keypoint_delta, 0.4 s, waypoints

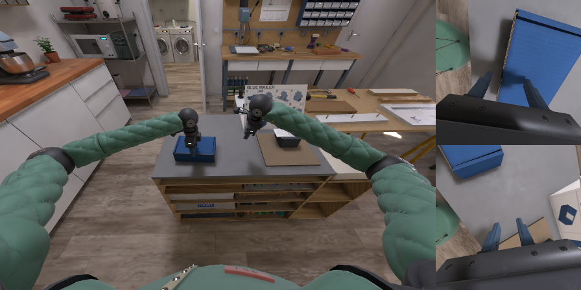R 148 493 572, -9 95 29, 21 -27 94, 34. L -128 574 538, 0 100 4, 5 -4 100, 68. Base. Camera 1429, 0 71 70, 100 0 0

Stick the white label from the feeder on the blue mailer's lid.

R519520525549497534580480514 L428473541543498426550492562 B500500500
